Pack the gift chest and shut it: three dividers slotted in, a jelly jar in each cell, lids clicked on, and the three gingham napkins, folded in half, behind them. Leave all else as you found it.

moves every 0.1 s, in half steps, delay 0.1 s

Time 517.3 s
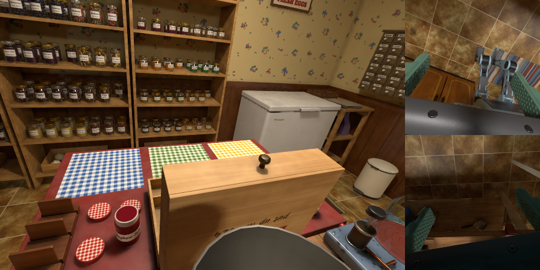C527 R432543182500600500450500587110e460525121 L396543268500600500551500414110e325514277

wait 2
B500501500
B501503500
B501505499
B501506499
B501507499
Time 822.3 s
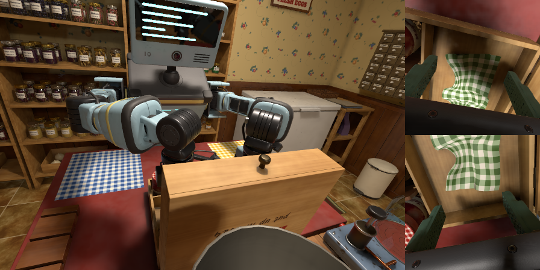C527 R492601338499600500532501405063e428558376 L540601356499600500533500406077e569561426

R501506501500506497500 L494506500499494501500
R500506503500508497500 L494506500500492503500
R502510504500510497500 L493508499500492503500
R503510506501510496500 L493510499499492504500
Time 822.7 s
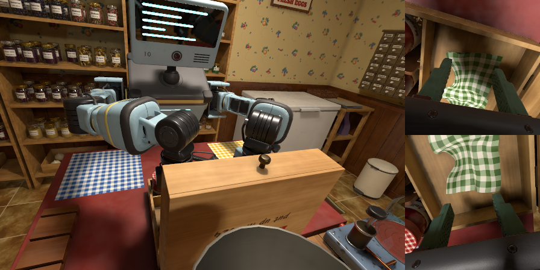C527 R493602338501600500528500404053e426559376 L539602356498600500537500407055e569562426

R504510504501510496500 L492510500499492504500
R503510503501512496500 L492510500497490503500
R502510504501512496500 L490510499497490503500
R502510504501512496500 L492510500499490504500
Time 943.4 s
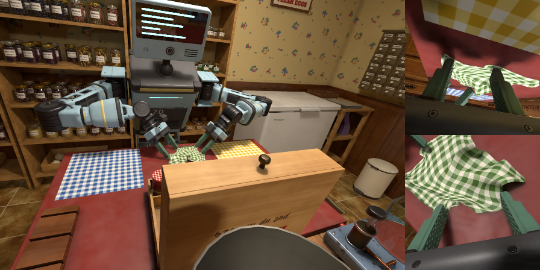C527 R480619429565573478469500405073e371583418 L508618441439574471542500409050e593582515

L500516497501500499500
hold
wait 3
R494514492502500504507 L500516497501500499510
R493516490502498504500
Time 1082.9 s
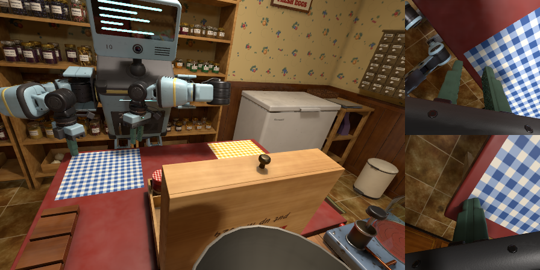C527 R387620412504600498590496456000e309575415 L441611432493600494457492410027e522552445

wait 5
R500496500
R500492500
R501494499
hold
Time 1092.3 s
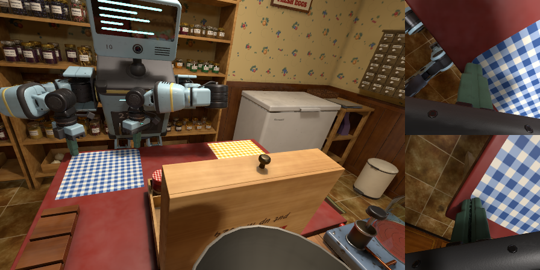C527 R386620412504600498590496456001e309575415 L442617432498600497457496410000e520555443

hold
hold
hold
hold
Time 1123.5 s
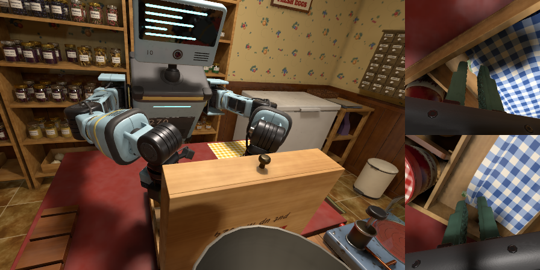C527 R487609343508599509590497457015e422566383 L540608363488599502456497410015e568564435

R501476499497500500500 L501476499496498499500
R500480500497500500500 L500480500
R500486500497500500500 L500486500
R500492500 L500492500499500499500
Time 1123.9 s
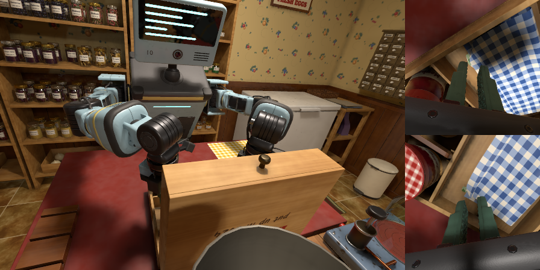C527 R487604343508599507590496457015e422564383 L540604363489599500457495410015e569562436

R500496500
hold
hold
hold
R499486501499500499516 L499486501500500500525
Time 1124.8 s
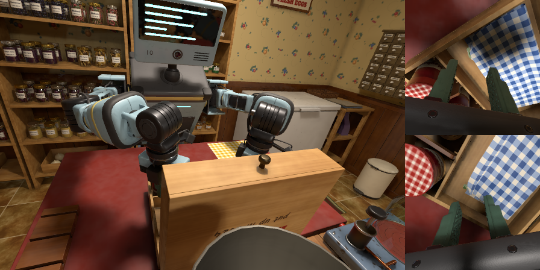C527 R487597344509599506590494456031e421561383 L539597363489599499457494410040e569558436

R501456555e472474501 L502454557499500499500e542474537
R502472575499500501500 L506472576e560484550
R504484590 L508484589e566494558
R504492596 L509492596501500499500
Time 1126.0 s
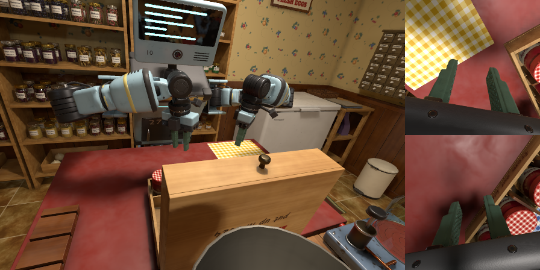C527 R491592397508600502590494456031e414556383 L545591416493600497457494410040e600557473

R513538586501500501500e534502504 L515536587
R512534579500500503500 L515534582501500499500
R511528570 L513530572
R509522552501500501500 L508522553501500499500
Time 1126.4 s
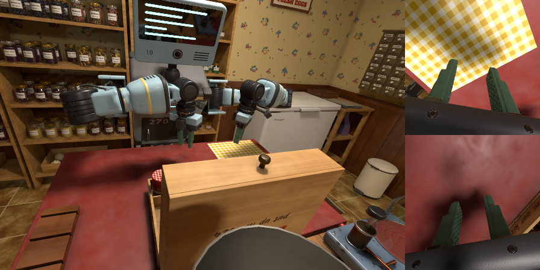C527 R494600415506600501590495456031e422557384 L549599435494600498457495410040e607562489

R507514534 L506514535
R502508515 L503508517
R500502506500500500500
hold
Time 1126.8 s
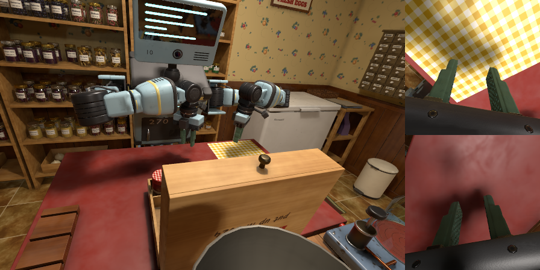C527 R496604424505600502590496456031e427557385 L550603444495600498457496410040e608564497

hold
hold
B498503500
B494509500
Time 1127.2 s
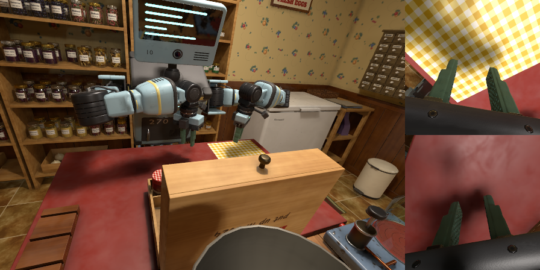C527 R496604424505600502590496456031e427557385 L550603444495600498457496410040e608564497

B489516500
B486522500
B483527500
B480531500
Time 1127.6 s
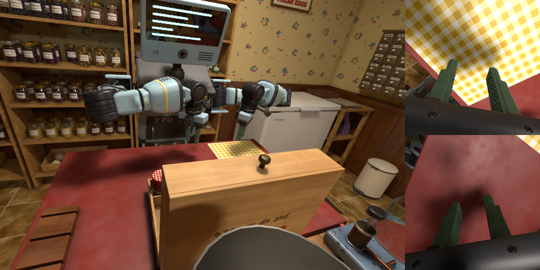C527 R501604431505600502590496456031e431557391 L556603451495600498457496410040e613564503

B479533500
B479534501
B479533501
B480531500
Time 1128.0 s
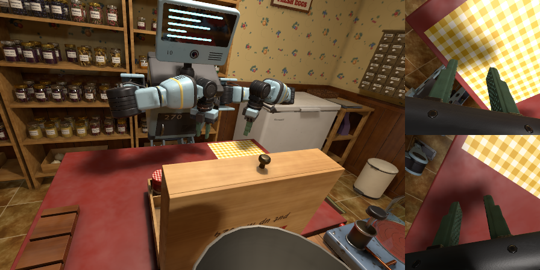C527 R512604445505600502590496456031e442557405 L567603465495600498457496410040e623564517

B482528500
B485524500
B488518500
B492512500
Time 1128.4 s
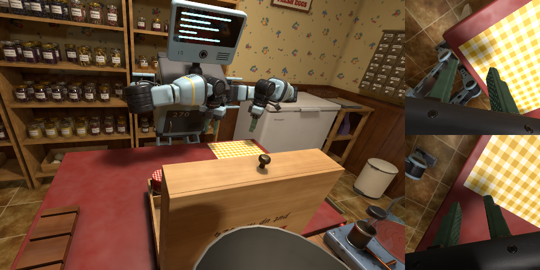C527 R521604456505600501590496456031e451557416 L576603476494600498457496410040e633564529

B496505500
hold
hold
hold
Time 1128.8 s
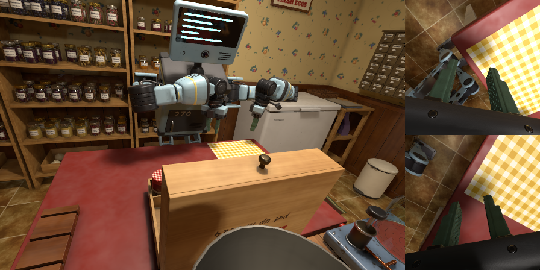C527 R522604458505600502590496456031e454557420 L577603478495600498457496410040e635564532

hold
R500504500 L500506500
R500508500 L499514499
R499514499499500499500 L499526499499500499500
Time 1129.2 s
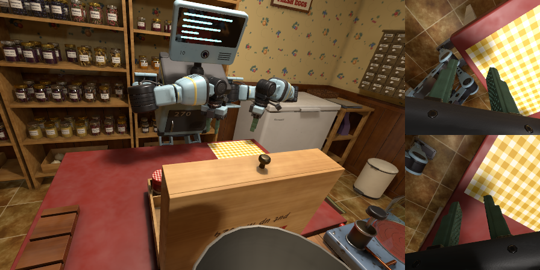C527 R522604458505600502590496456031e453558419 L577604478495600498457496410040e635565532

R500518500 L499534499498500496500
R500522500499500499500 L497538497498500496500
R497524500499500499500 L498542496498500496500
R499522499499500499500 L498540496
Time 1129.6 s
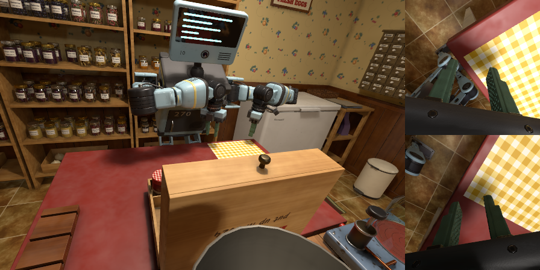C527 R522609458506600500590494456031e453560419 L577613477498600497457496410040e635568531

R499520499 L499536499499500499500
R500516500499500499500 L500526500
R500510500 L500518500
hold
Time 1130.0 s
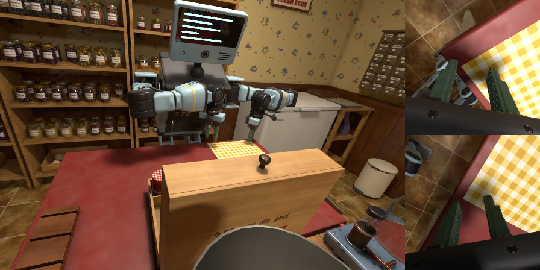C527 R522612458507600500590493456031e453562419 L576619477498600496456496410040e635570531

L500502500
L500500500
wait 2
L500502500
L500504500
L500506500
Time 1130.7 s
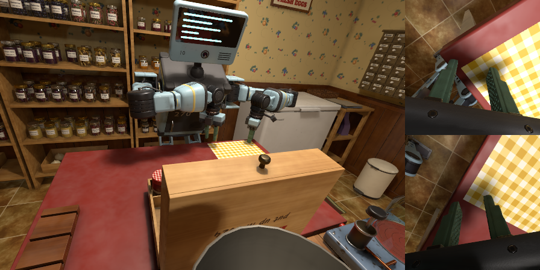C527 R522613458507600500590493456031e453562419 L576620477498600496456496410040e635571531

L500506500
hold
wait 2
L500506500500500500460
hold
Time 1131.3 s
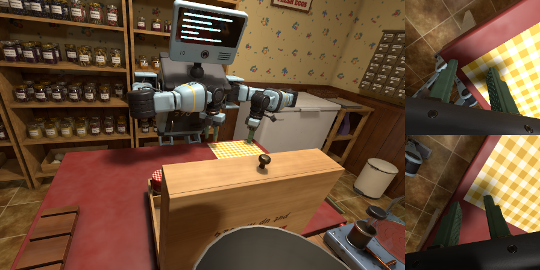C527 R522613458507600500590493456031e453562419 L576620477499600497456497410039e635571530

L499504499499500501500
hold
L500504500
hold
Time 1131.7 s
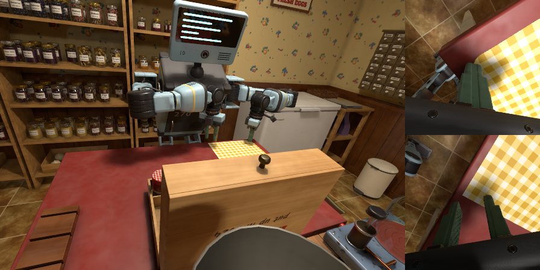C527 R522613458507600500590493456031e453562419 L576620477499600496457496410000e635571530

L501506501
hold
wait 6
L500492497
L498486496
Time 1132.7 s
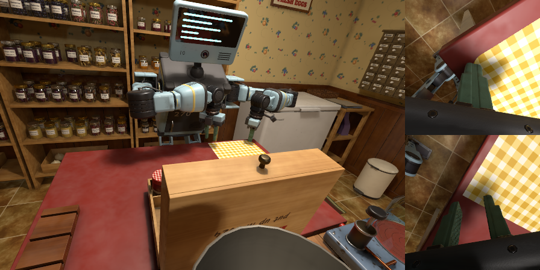C527 R522613458507600500590493456031e453562419 L576620477498600496456496410000e635571531

L497490497
hold
hold
hold
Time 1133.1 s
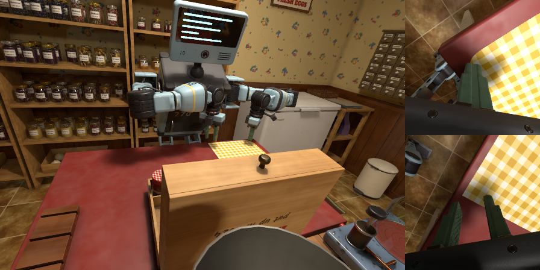C527 R522613458507600500590493456031e453562419 L576618476498600496457496410000e635570529

L500500500500500500531
hold
hold
hold
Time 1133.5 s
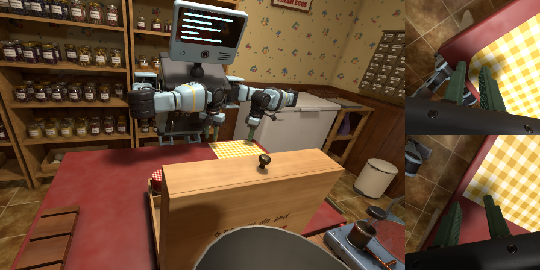C527 R522613458507600500590493456031e453562419 L576618476498600496457496410026e635570529

hold
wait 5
L498504496
L497506492
L497508492
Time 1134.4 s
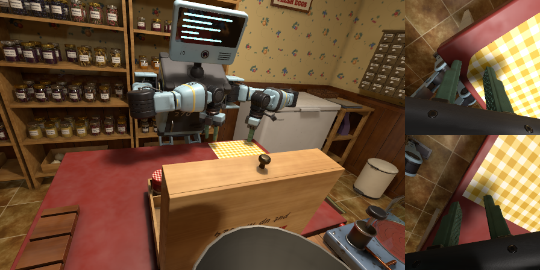C527 R522613458507600500590493456031e453562419 L576618476498600496457496410031e635570529

L495508493
hold
hold
hold
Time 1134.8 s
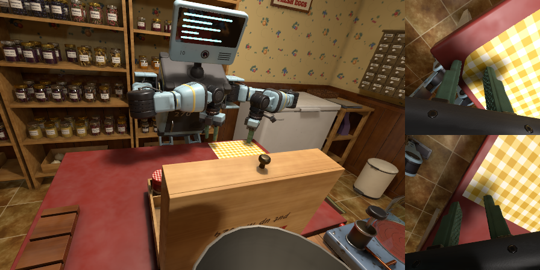C527 R522613458507600500590493456031e453562419 L575620475498600496457496410031e634571527

L500502500
L500504500
L500506500
L500508500
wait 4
L500508500499500501469
hold
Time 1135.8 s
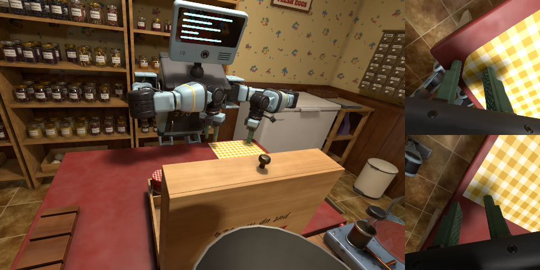C527 R522613458507600500590493456031e453562419 L575620475499600497457497410031e634571527

L498506496499500501500
hold
hold
hold
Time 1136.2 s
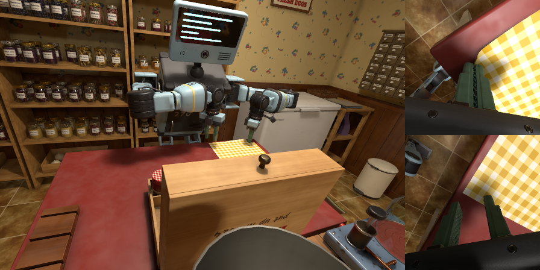C527 R522613458507600500590493456031e453562419 L575620475499600497457496410002e634571527

hold
L500508500
hold
hold
L500506500
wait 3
R501506501
R503510506499500501500 L500508500
R505514510499500504500
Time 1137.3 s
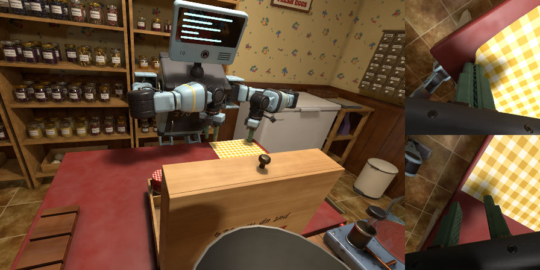C527 R522613458507600500590493456031e453563419 L575620475499600496457496410002e634571527

R505518510499500504500
R506522508499500504500
R505522507
R502518504 L500506500
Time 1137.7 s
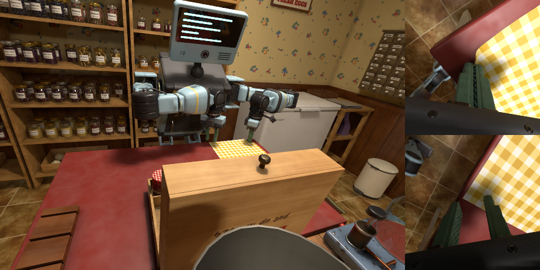C527 R523617460504600498590495457031e457564419 L575620475499600496457496410002e634571527

R501512501
R501506501
R500502500 L500508500
hold
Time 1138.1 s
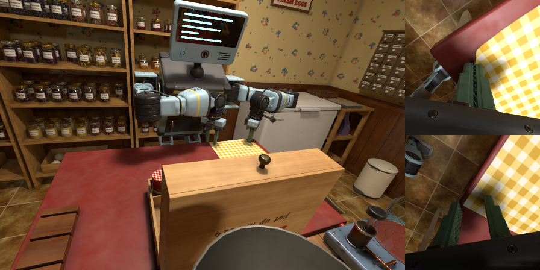C527 R523620461504600498590496457031e458565419 L575620475499600496457496410002e634571527

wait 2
R501502499
R501504499
R500506500 L500506500
R500504500
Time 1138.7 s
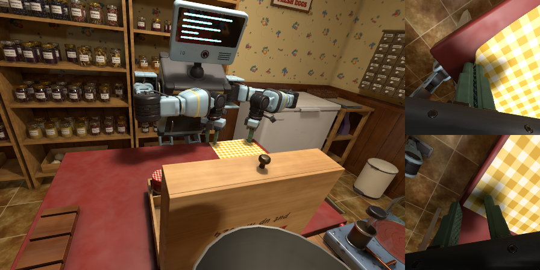C527 R523620461504600498590496457031e457566419 L575620475499600496457496410002e634571527

L500508500
R500506500
hold
hold
R500506500500500500469
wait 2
R504504498
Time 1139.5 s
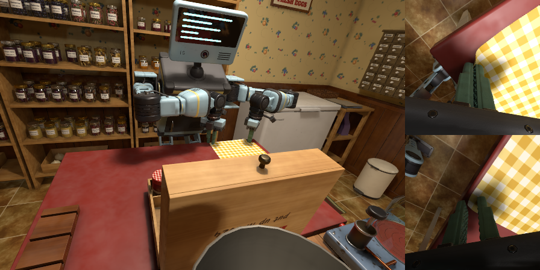C527 R523620461504600498590496457008e457566419 L575620475499600496457496410002e634571527

hold
hold
R500506500
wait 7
R501494496501500499500 L500498497500500503500
R504480493501500496500 L500488497497500506500
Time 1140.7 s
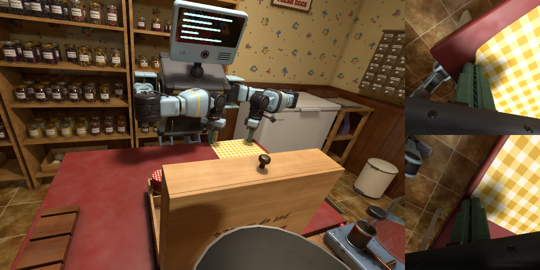C527 R523620461504600498590495457001e458566419 L575620475498600496457496410002e634571527

R505464486500500494500 L501476493495500506500
R506456481500502494500 L504466487495500506500
R509450473498502493500 L506462481493500505500
R511450467497500492500 L508462477493500505500
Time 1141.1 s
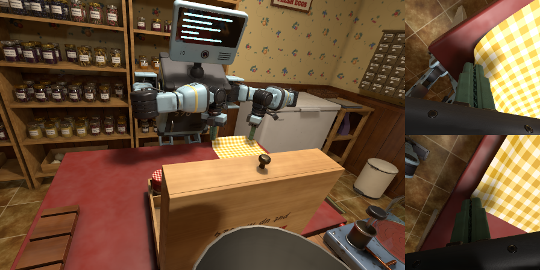C527 R525612457509600498589492456001e455563419 L575614472494600493457491410002e635570529

R513450466495500493500 L507460474494500503500
R513450466496500496500 L509456473494500500500
R513452466496500496500 L510454471493498499500
R511450464496500496500 L512454470493498499500
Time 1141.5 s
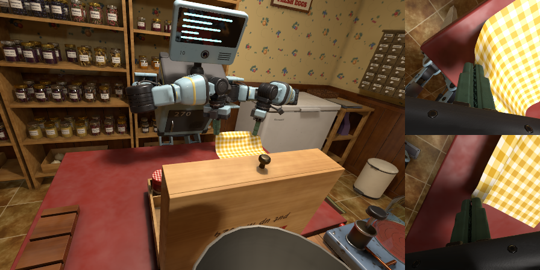C527 R528599449514599495589485456001e452556419 L578603466493599487458485411002e634567527

R513450463494502497500 L512454470493500499500e495480487
R514450464494502497500 L510454468493500499500e494474486
R513452466494500497500 L511452467493498499500e494478483
R511452467494500497500 L511452467493498499500
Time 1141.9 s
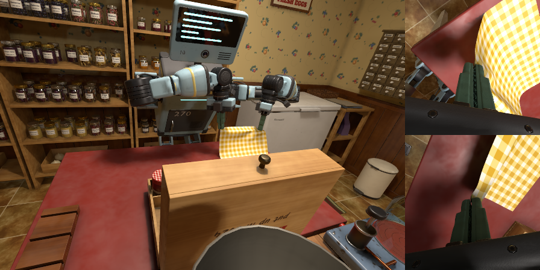C527 R530590441515598491588482456001e452552420 L580594460493598483458482411002e633563525

R511450467494500497500 L511450467494500497500
R513450466493500496500 L513450466494500497500
R513452466491502498500 L513450466494500497500
R511450467493502499500 L511452467494498497500
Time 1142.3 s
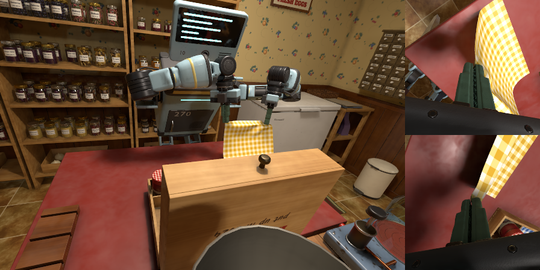C527 R533577433517597485587478457001e453545423 L583581451495597478458478412002e631558518

R511450467494500497500 L511450467491498498500
R513450466494500497500 L511450464491500498500
R513450466494502497500 L511450464494500497500
R511450467493502499500 L511450467494498497500
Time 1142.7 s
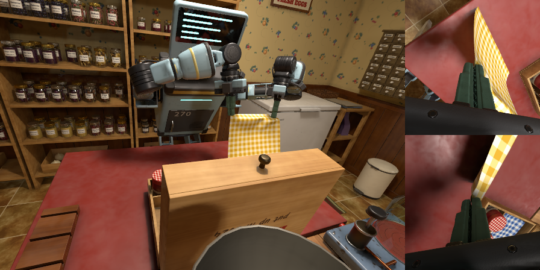C527 R536567426519597482587475457001e454542425 L585572444497596473458475413002e629555514

R506450470491500498500 L507450469493498499500e485470484
R502446472493500496500 L502446472491500498500
R493444475493502496500 L495446476493500496500
R489446479491502498500 L488446478493500496500
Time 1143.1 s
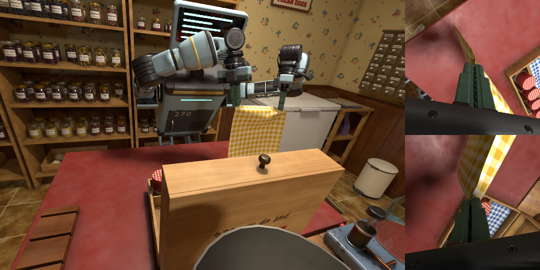C527 R537555419520595477586472458001e456536428 L586560438498595469458471414002e626549510

R484448479491500498500 L482446481493498499500
R478450480494500497500 L478448480493498499500
R465456479494502497500 L467458477494500497500
R455464478e462480503 L455464478494500497500
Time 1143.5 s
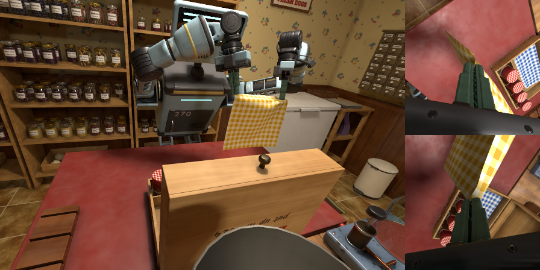C527 R531543414522593471585467459001e452530430 L581547433500593464458467415002e619541503

R451468476496500499500e459484500 L450468478494500497500
R451470479496500499500 L450470478496500499500
R450470478496500499500 L450472478496500499500
R448470477496500499500 L448470477496498499500
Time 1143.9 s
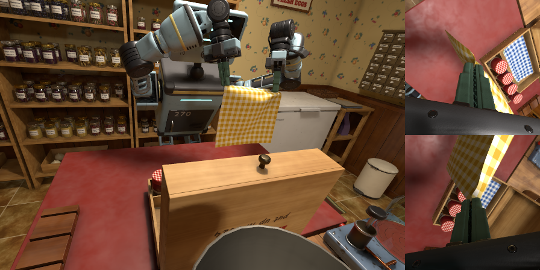C527 R520536409523592468585465460001e443527430 L569541428502592461458465416002e611535496

R448470477496502499500 L448468477494498500500
R451470479496502499500 L451472476496500499500
R455472481496500499500 L455474481496500499500
R461478483496500499500 L461478483496500499500
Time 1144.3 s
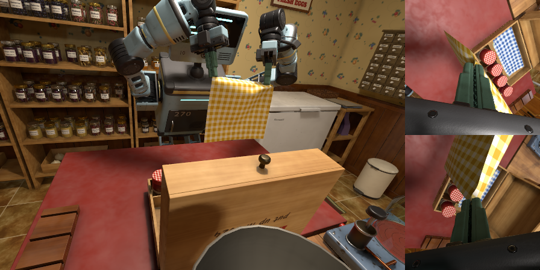C527 R510530405523591466584463460001e437526430 L560535423503591459458464417002e604531491

R471484487 L471482487
R481488491 L481488491
L491494495
R499498499
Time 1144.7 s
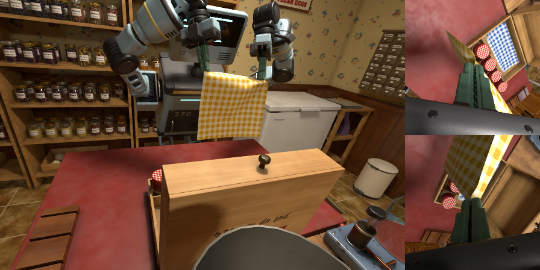C527 R504527402524590464584462461001e433525430 L554531421504590457458462417002e597527488

hold
hold
hold
hold
